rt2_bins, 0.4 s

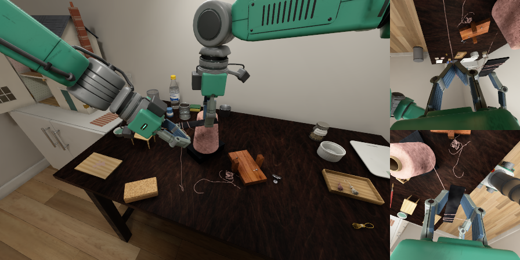R 495 13 283, -1 3 -100, -99 -17 0, 27. L 422 67 260, 12 -72 -68, 99 16 0, 0. Base. Camera 130 10 515, 80 9 -60, 11 -99 0

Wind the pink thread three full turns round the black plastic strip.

0 128 128 128 128 128 128 216 128 128 128 128 128 128 255 128 128 128
